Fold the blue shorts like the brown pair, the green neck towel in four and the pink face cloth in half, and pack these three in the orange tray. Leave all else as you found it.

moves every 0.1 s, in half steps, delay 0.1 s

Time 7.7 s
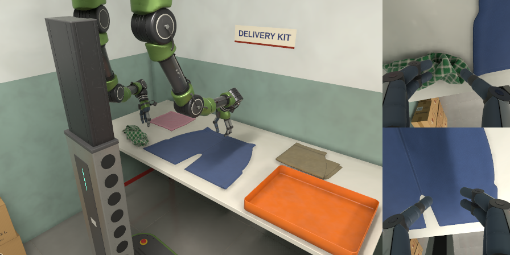C526 R540687619500600500567500425047t500467645i512532647m488532647e494616544 L424697677499600500550501413048t500533646i512468647m488468647e393624610

R524508487500544498500 L507496414500468500500
R523506491500542500500 L507496416500470500500
R519508490500538500500 L506496424500474500500
R517506492500532500500 L504496436500478500500
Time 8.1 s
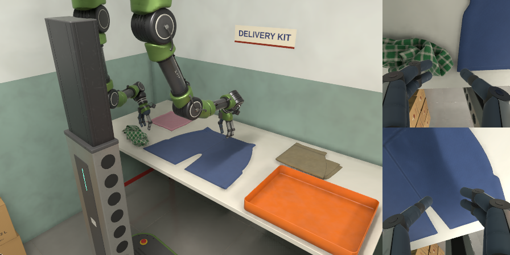C526 R545689617500600500545500411047t500467645i512532647m488532647e493618541 L425697663500600501565501424048t500533646i512468647m488468647e389626594

R513506492500524498500 L502498452500484500500
R509502495502516498500 L502498468500490498500
hold
hold
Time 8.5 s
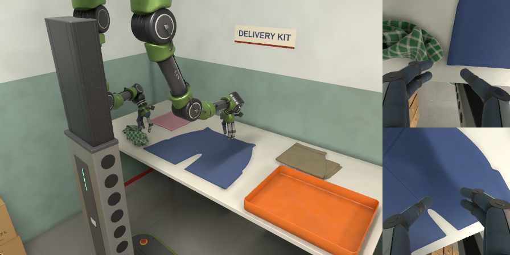C526 R547690616500600500530500405047t500467645i512532647m488532647e492618539 L426696654499600501573501432048t500533646i512468647m488468647e386625585

R498498500500500500500
hold
hold
hold
hold
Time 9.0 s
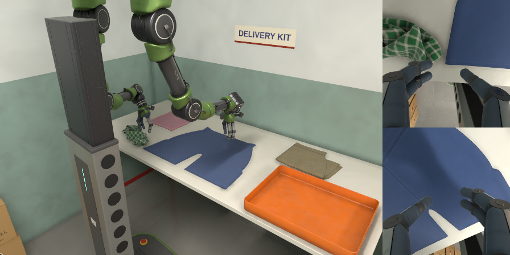C526 R547690616500600500529500404047t500467645i512532647m488532647e492618539 L426696653500600500573500432048t500533646i512468647m488468647e386625584

R499498496 L499498496
hold
R499498496
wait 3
B501500501
L501500496 B501500503
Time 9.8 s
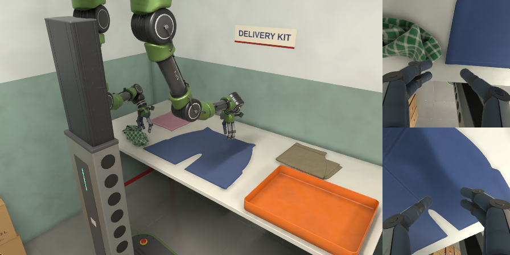C526 R547690616500600500529500404047t500467645i512532647m488532647e492618539 L426696653500600500573500432048t500533646i512468647m488468647e386625584

L501500494500502500500 B502499504
L503500492 B503499506
L505498493500504500500 B505499508
L507498491500504500500 B506499510
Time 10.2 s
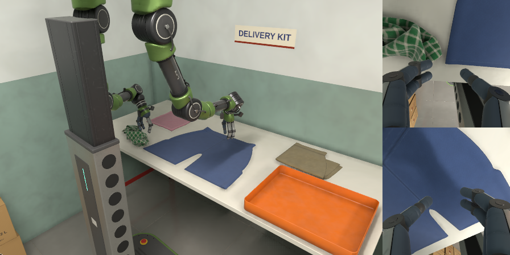C526 R547690618500600500530500404047t500467645i512532647m488532647e492618540 L426696653500600500574500432048t500533646i512468647m488468647e386625583

L507498489500506500500 B507499511
L508500487500506500500 B507498513
L510500485500508500500 B508498514
L510500483500508500500 B509498516
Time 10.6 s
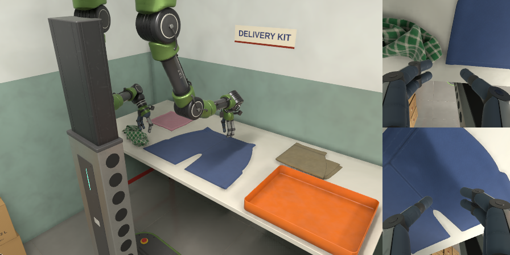C526 R547690623500600500533500405047t500467645i512532647m488532647e495618544 L426696653500600500574500433048t500533646i512468647m488468647e386625584

L512498481500508500500 B510498517
L512500481500508500500 B510498519
L513500479500510500500 B511498520
L513500477500510500500 B511498521
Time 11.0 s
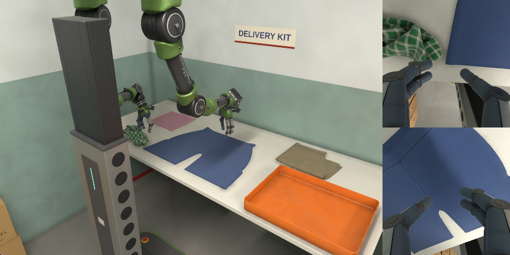C526 R546690632500600500537500407047t500467645i512532647m488532647e498618550 L426696653500600501574501433048t500533646i512468647m488468647e387625584

L515498478500510500500 B512497522
L515498478500510500500 B513497523
L517498476500512500500 B514497524
L517500476498512500500 B513498524
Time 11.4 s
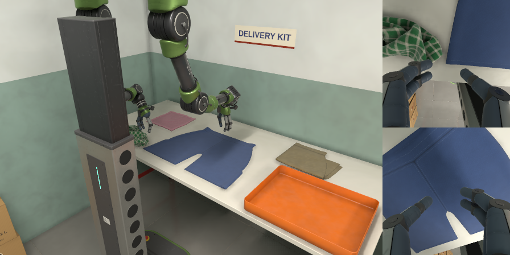C526 R544690643500600500543500410047t500467645i512532647m488532647e501618558 L426696653499600501574501433048t500533646i512468647m488468647e387625583

L519500476498512500500 B513497525
L517498476500512498500 B514497525
L517498474500512498500 B515497526
L518498472500512500500 B515497526
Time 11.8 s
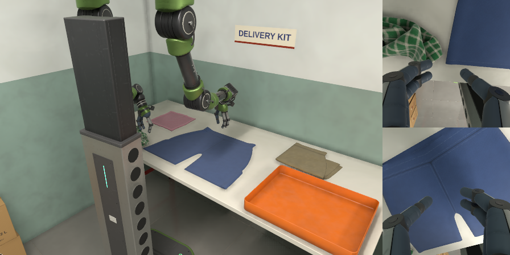C526 R541690655500600500549500413047t500467645i512532647m488532647e504618568 L426696653499600500574500433048t500533646i512468647m488468647e388625584

L517500474500514500500 B514497526
L517500474500514500500 B514497526
L517500474500512498500 B514497526
L517498474500512500500 B515497525
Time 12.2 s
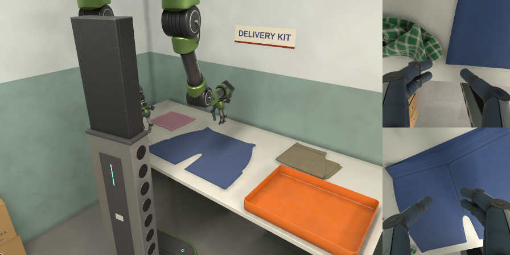C526 R537690668500600500556500417047t500467645i512532647m488532647e507618578 L426696653499600500574501433048t500533646i512468647m488468647e388624584

L517498474500512500500 B514497525
L517498476500512500500 B514498524
L517500476500512500500 B513497524
L517500476500512498500 B513497523
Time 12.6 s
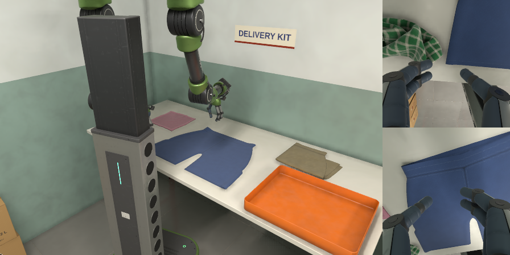C526 R533690680500600500561500421047t500467645i512532647m488532647e509618588 L426696653499600500574501433048t500533646i512468647m488468647e388624584

L515500478500510500500 B512497522
L515498478500510500500 B512498521
L515498480500510500500 B511498520
L513500479500510498500 B510498519
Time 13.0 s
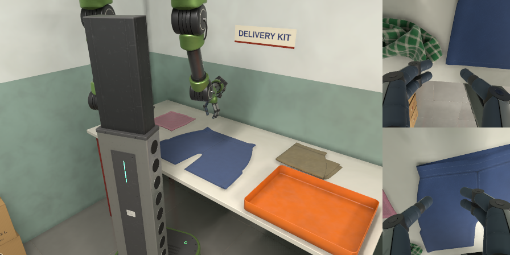C526 R528690690500600500566500425047t500467645i512532647m488532647e510618596 L426696653499600500574501433048t500533646i512468647m488468647e388624584

L512500481500508498500 B509498517
L510500481500508500500 B509498516
L510498483500508500500 B509498515
L510498485 B508498513
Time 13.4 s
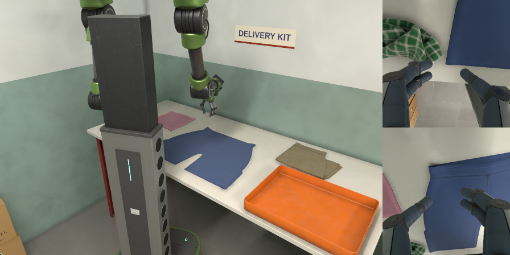C526 R523690698500600500570500429047t500467645i512532647m488532647e510618603 L426696653500600500574500432048t500533646i512468647m488468647e388623584

L509498489500506500500 B506499511
L507500489 B505499510
L505500489500504500500 B504499509
B504499507
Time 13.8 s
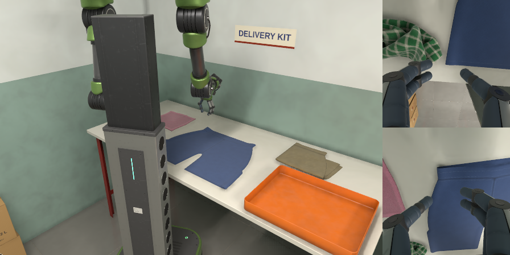C526 R520690703500600500572500431047t500467645i512532647m488532647e510618608 L426696653499600500574501432048t500533646i512468647m488468647e388623584

L503498494500502500500 B503499504
L502498496500502500500 B502500502
hold
hold
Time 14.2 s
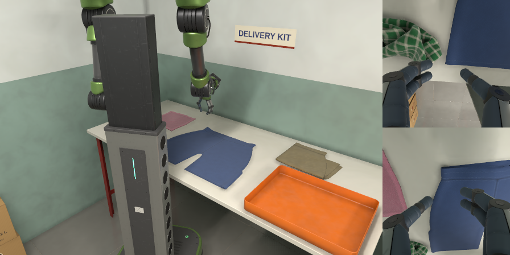C526 R519690705500600500573500432047t500467645i512532647m488532647e510618610 L426696653500600500574501432048t500533646i512468647m488468647e388623584

hold
R498500498 L498500498
R500510498e500510502 L500510498e500512502
R500528498e500528502 L500528498e500530502
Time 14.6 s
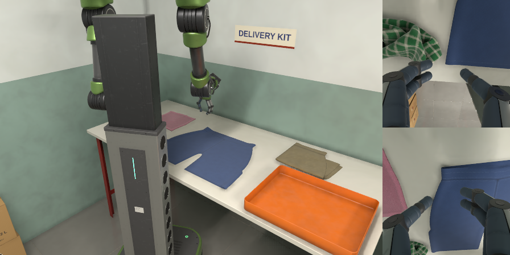C526 R519690705500600500573500432047t500467645i512532647m488532647e510618611 L426696653500600500573500432048t500533646i512468647m488468647e388623584

R500546498e500544502 L500546498e500546502
R500556498e502552502 L500558500e502554502
R500558500e501552504 L500560500e502554502
R500550500e500552502 L498552500e500554502
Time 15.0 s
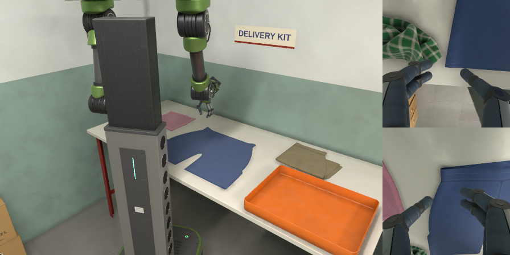C526 R519697705500600500573500432047t500467645i512532647m488532647e510624611 L426703653499600500573500432048t500533646i512468647m488468647e388629584

R498534498e500544500 L498534498e500544500
hold
hold
hold
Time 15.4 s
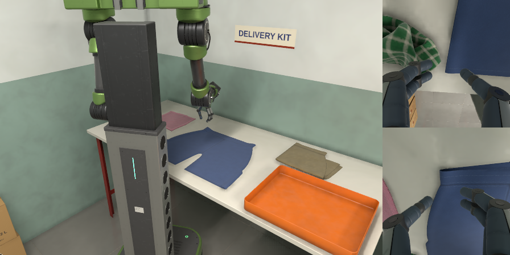C526 R519704705500600500573500432047t500467645i512532647m488532647e510632610 L426710653500600500573500432048t500533646i512468647m488468647e388637584

hold
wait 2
R500504498 L506502499
R502510498 L512504500
R502520496 L522510499
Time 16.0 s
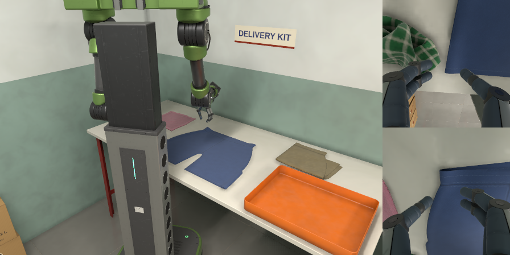C526 R519704705500600500573500432047t500467645i512532647m488532647e510632611 L427710653500600500573500432048t500533646i512468647m488468647e388637584

R504528497 L528514502
R504538497 L534522502
R504546497 L534528502
R504552497 L528532502
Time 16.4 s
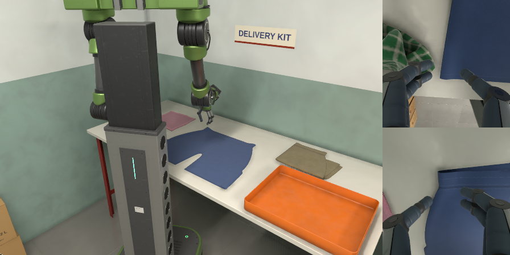C526 R520709705500600500573500432047t500467645i512532647m488532647e511632612 L432713654499600500573501432048t500533646i512468647m488468647e388637587

R503552494 L518536500500498498500
R502548496 L510536499
R501540496 L504534499
R500532498 L502526498
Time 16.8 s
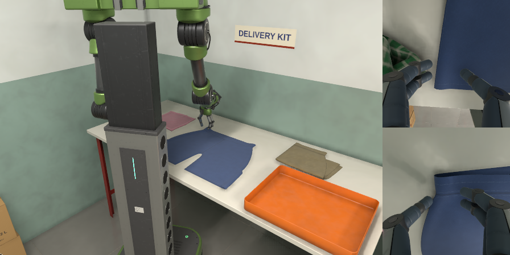C526 R520718704500600500573500432047t500467645i512532647m488532647e512630614 L435719654500600500574500433048t500533646i512468647m488468647e388638590

R498524498 L500520498
L500512498
R500506498
hold
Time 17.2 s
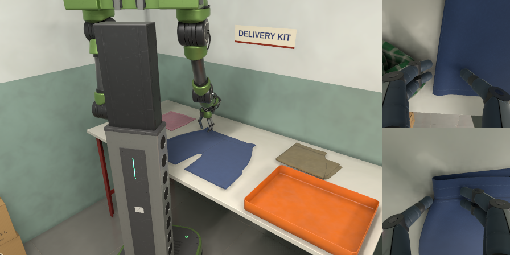C526 R520722704500600500573500432047t500467645i512532647m488532647e512629617 L435722654500600500574500433048t500533646i512468647m488468647e389638591

hold
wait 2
R498500498
R498502498 L500502498
R498504498 L500504498
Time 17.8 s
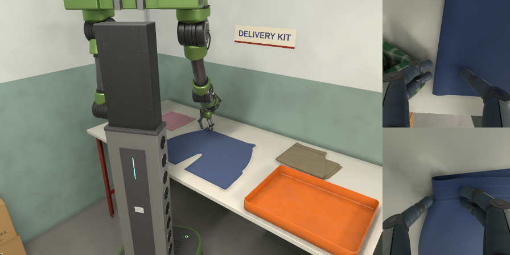C526 R520723704500600500573500432047t500467645i512532647m488532647e513629617 L435722654500600500574500433048t500533646i512468647m488468647e389638591

R500504498 L500506500
R500506498 L498506500
R500506498
L498504498
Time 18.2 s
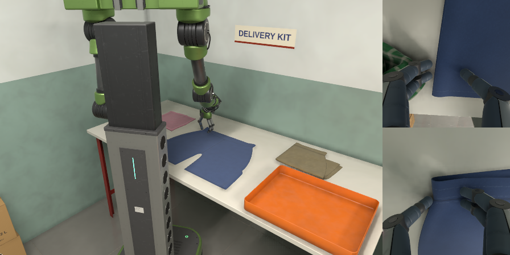C526 R520723704500600500573500432047t500467645i512532646m488532646e513629618 L435724654500600500574500433048t500533646i512468647m488468647e389638592

R498504498 L500504498
hold
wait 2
Rt500504500i500497500m500496500 Lt500496500i500505500m500505500
R501504496t500505500i500496500m500495500 L502502498t500495500
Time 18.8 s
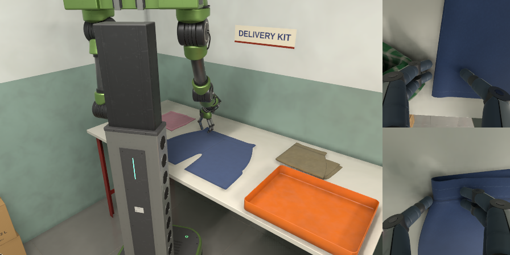C526 R520724704500600500573500432047t500467645i512532646m488532646e513628618 L435724654500600500574500433048t500533645i512468647m488468647e389638592

R503502494t500505500 L502502496t500495500i500505500m500505500
R503502492t500505500i500496500m500495500 L505502495t500495500i500505500m500505500
R505502493t500505500i500496500m500495500 L505502495t500495500i500505500m500505500
Rt500505500i500496501m500495500 L505502495t500495500i500505500m500505500
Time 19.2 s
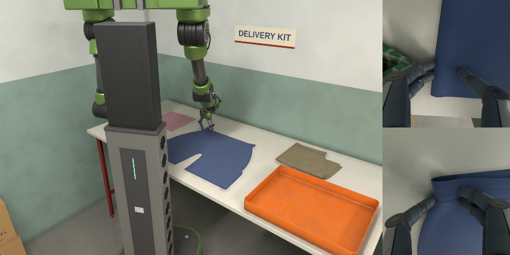C526 R521724704500600500573500432039t500473645i512529646m488529646e513629618 L436724654500600500574500433039t500529646i512473647m488473647e389638592

R505504493500500500500t500505500i500496501 L505502495t500495500i500505500m500505500
R505504493t500505500i500496501m500495500 L503502494t500495500i500505500m500505500
R505504493t500505500i500495500 L505504493t500495500i500505500m500505500
R505502493t500505500i500495500m500495500 Lt500495500i500505500m500506500
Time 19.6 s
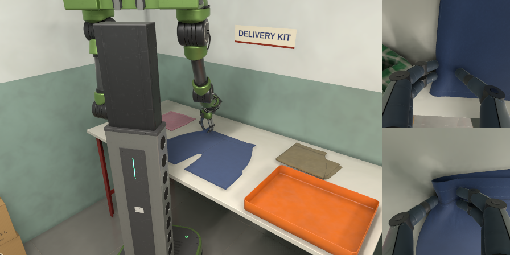C526 R522724703500600500573500432030t500478646i512525646m488525646e513629617 L437724653500600500574500433028t500524646i512479647m488478647e388638592

R505504493t500505500 L505504493t500495500i500506500m500506500
R505504493t500505500i500496500m500496500 Lt500495500i500506500m500506500
R505504493t500506500i500496501m500496501 L503502492t500495500i500506500m500506500
R505502493t500506500i500496501m500496501 L503504492t500495500i500506500m500506500
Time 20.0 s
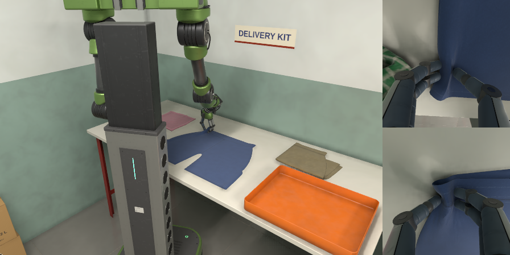C526 R522724702500600500574500432020t500483646i512520646m488520646e513629616 L438724652500600500574500433018t500519645i512485647m488484647e388638592

R505504493t500506499i500496500m500496500 L503504492t500495500i500506500m500506500
R503504494t500506499i500495500m500495500 Lt500495500i500506500m500506500
Rt500506500i500496500m500495500 L501504496t500495500i500506500m500506500
Ri500496500m500495500 Lt500497500i500507499m500507499
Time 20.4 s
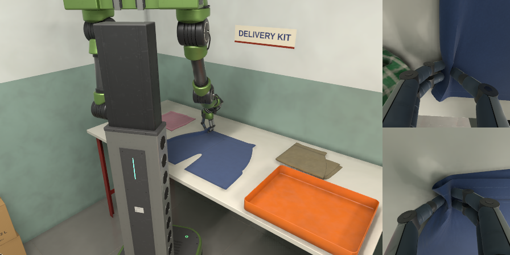C526 R523724702500600500573500432009t500489645i512516646m488515646e513630616 L438724651501600500574500433008t500515646i512490647m488490647e388638591

Rt500505500i500496500m500495500 L498504498t500499500i500508499m500507499
Rt500507499i500495500m500494500 L498504498t500500499i500508498m500508498
R498502498t500503499m500499500 Lt500492497i500507497m500507497
Rt500507497i500496499m500494498 Lt500481492i500514493m500514493
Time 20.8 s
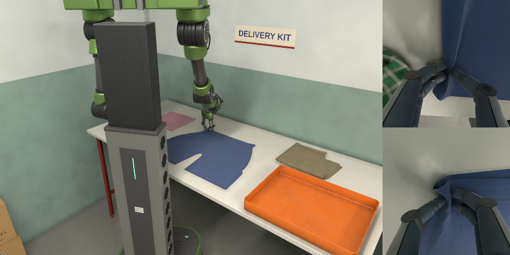C526 R523723701500600500573500432005t500492647i512514647m488514647e513630615 L438724651500600500574500433005t500516646i512493648m488494648e388638591

Rt500517491i500487495m500486494 Lt500472486i500520489m500520489
Rt500526484i500480491m500479490 Lt500473485i500521488m500522487
Rt500528482i500478490m500477489
Li500519489m500521488
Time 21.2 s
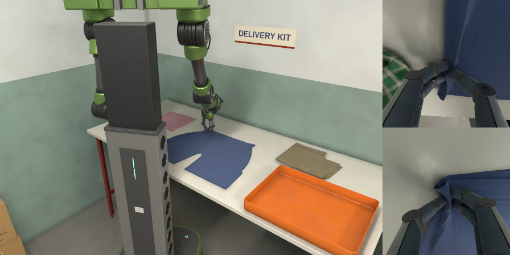C526 R523723701500600500573500432002t500494646i512513646m488513647e513630615 L439724651500600500574500433000t500511644i512497646m488495647e388638591

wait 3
L498496498
R498498498 L498488498
R500494498 L501478496
R500490498 L501468496
R500486498 L502456496
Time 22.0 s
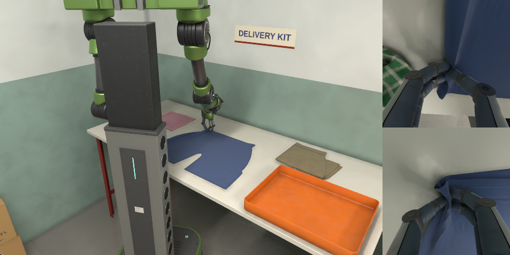C526 R523723701500600500573500432002t500494646i512513646m488513647e513630615 L438722651500600500574500433000t500510644i512497646m488495647e387638591

R500482498 L504448497
R500482498 L505444495
R500480498 L507444493
R501480496 L507446493
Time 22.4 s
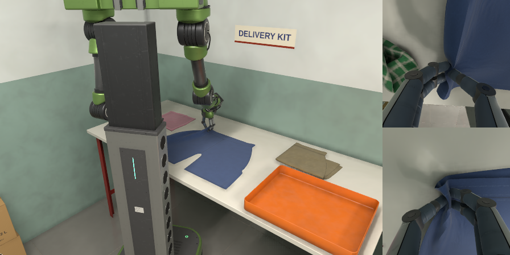C526 R524721701500600500573500432002t500494646i512513646m488513647e513631613 L439714651500600500574500433000t500510644i512497646m488495647e386638589

R502478496 L511446491
R502480496 L511452491
R502484496 L511458491
R500488498 L507468491
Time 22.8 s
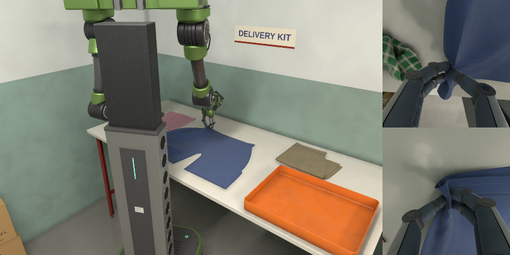C526 R524718701500600500574500432002t500494646i512513646m488513647e512632611 L441705650500600500574500433000t500510644i512497646m488496647e385637588

R500490498 L505474493
L503484494
hold
R500498498
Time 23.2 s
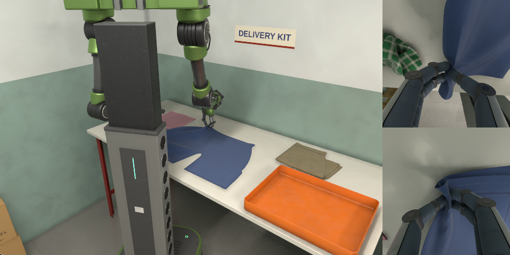C526 R524716701500600500573500432002t500494646i512513646m488513647e512632611 L442700649500600500574500433000t500510644i512497646m488496647e384637587

hold
hold
hold
hold
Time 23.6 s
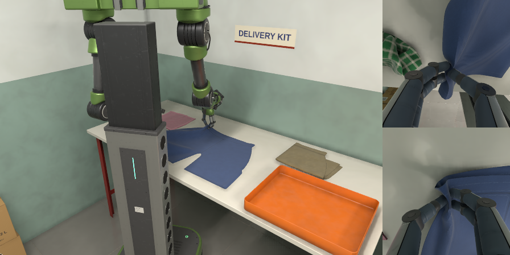C526 R524716701500600500573500432001t500494646i512513646m488513647e512632611 L442700649500600500574500433000t500510644i512497646m488496647e384637587

hold
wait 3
R500496498 L502492496
R500492498 L505482495
R502488496 L509470489
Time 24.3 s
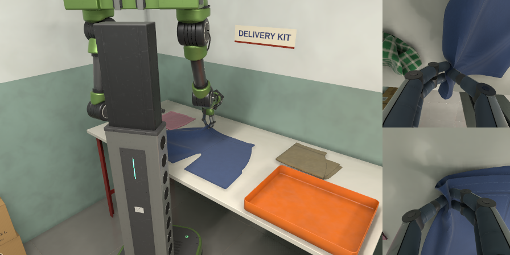C526 R524716701500600500573500432001t500494646i512513646m488513647e512632611 L443700649500600500574500433000t500510644i512497646m488496647e384637587

R502484496 L514460486
R505480495 L519450480
R505476493 L523442479
R505474491 L527440475
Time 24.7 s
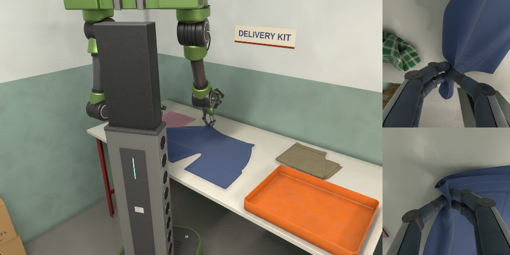C526 R525713700500600500573500432001t500494646i512513646m488513647e512632610 L445693647500600500574500433000t500510644i512497646m488496647e383637587

R505474491 L530440474
R507476493 L532442472
R507476493 L534442470
R507476491 L537444466
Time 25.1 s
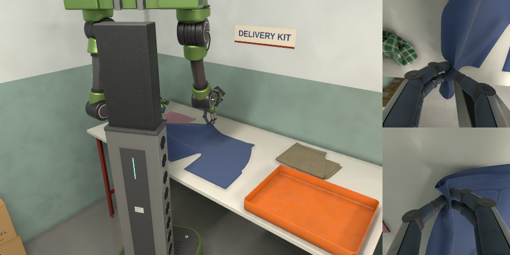C526 R526709699500600500573500432001t500494646i512513646m488513647e512633607 L451683642500600500574500433000t500510644i512497646m488496647e381637589

R507476489 L539446465
R509476489 L539450463
R509476489 L541452463
R509478489 L543456461
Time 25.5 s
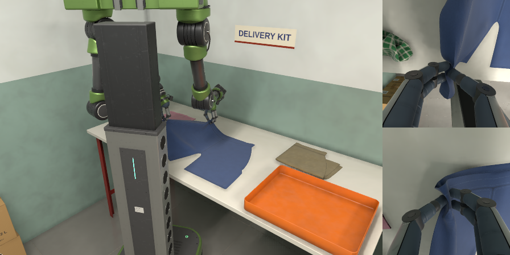C526 R527705697500600500574500432001t500494646i512513646m488513647e512634605 L457674637500600500574500433000t500510644i512497646m488496647e381638592

R509478489 L543458461
R509480491 L541464463
R509482491 L537468466
R507488493 L528476471
